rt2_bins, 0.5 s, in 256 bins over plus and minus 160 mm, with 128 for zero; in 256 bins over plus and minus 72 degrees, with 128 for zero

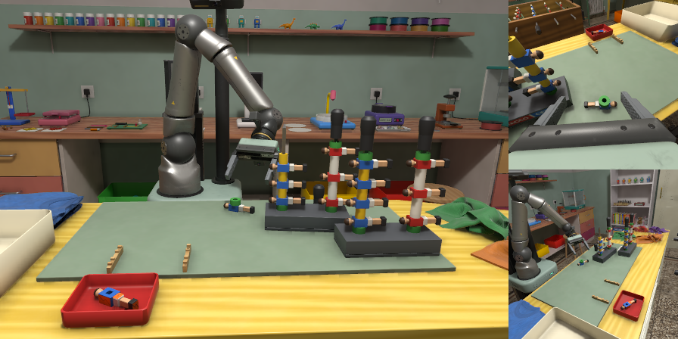R 375 228 100, 75 -32 -57, -40 -92 0, 103. Base. Camera 1364 187 393, -96 6 -27, 6 100 1

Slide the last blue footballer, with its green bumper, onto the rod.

0 123 121 105 128 128 125 17 128 128 128
